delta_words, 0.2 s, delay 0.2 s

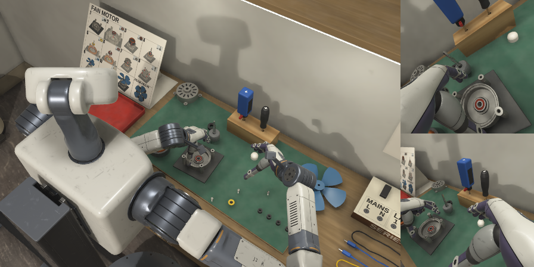R 137 1102 716, -67 71 21, 30 0 96, 96, tips 15 -12 123, 21 106 124, 4 106 125, -13 107 122, -28 104 102. L -39 1209 833, 4 100 -2, -54 0 -84, 96, tips 15 12 123, 23 -106 124, 7 -106 125, -10 -40 66, -21 -39 60. Base. Camera 2085, -2 80 60, 100 2 0

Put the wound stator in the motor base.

R right 0t500500500i500500500m500500500r500500500l500500500 L left 14 up 24 away 2 cw 5 tipleft 1t500500500i500500500m500500500r500500500l500500500 B500500500
